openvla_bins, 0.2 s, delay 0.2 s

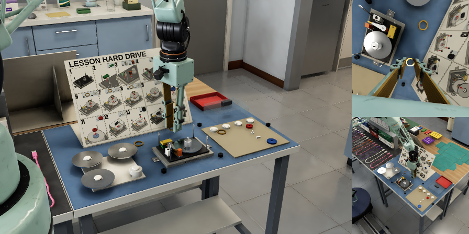R -9 21 1371, 0 90 45, -67 -33 67, 31. Base. Camera 665, 0 -90 -44

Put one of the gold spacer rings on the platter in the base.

139 132 99 128 128 128 28 128 128 128
